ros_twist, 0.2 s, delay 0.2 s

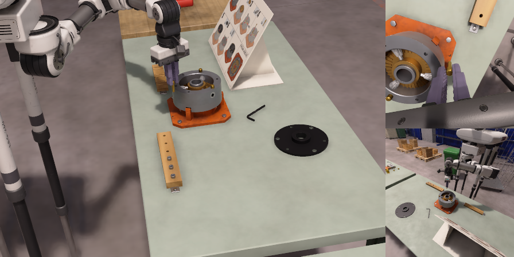R 607 53 154, 0 -1 -100, -77 -64 0, 11. Base. Camera 752 -1475 976, -5 83 -55, 100 2 -6

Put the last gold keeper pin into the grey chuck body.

twist: {linear: {x: 0.004, y: 0.048, z: -0.006}, angular: {x: 0.00, y: 0.00, z: 0.00}}
gripper: {position: 0.000}
cmd_vel: {linear: {x: 0.000, y: 0.000}, angular: {z: 0.00}}
